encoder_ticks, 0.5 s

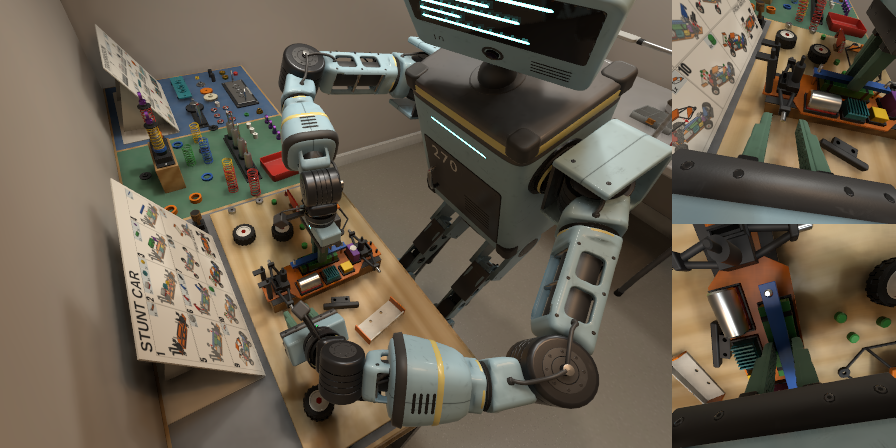R joints 125 14 -111 95 -81 71 78, 476 -23 85, 1 0 -100, -1 -100 0, 21. L joints 90 37 -72 74 124 -59 107, 588 101 88, 0 -85 -53, -100 0 -1, 30. Torso joints 424. Base. Camera 709 437 742, -35 -59 -73, -88 47 4
3474,2202,788,3128,1125,2858,2940,21,3067,2464,1233,2887,3460,1371,3263,30,424,0,0,2048

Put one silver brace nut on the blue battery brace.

3485,2260,804,3139,1131,2883,2760,21,3068,2463,1232,2886,3460,1372,3264,30,424,0,0,2048
